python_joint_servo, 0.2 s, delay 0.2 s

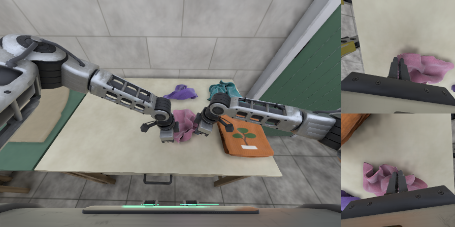R joints 56 44 -82 110 63 -74 -5, 386 -130 850, 6 16 -99, -94 34 0, 4. L joints 90 13 -124 103 81 -48 1, 350 -4 850, -1 -17 -99, 100 -3 0, 4. Torso joints 470. Base. Head 0 52. Camera 115 0 1336, 62 0 -79, 0 -100 0
right.servo_j([0.976, 0.771, -1.425, 1.917, 1.095, -1.287, -0.087])
right.gripper.move(0.004)
left.servo_j([1.575, 0.224, -2.157, 1.805, 1.418, -0.835, 0.022])
left.gripper.move(0.004)
torso.move(0.470)
base.move(0.000, 0.000, 0.000)
head.move(0.001, 0.907)

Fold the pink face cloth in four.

right.servo_j([1.113, 0.793, -1.384, 2.016, 1.241, -1.457, -0.132])
right.gripper.move(0.000)
left.servo_j([1.738, 0.308, -2.099, 1.907, 1.586, -0.952, -0.046])
left.gripper.move(0.000)
torso.move(0.471)
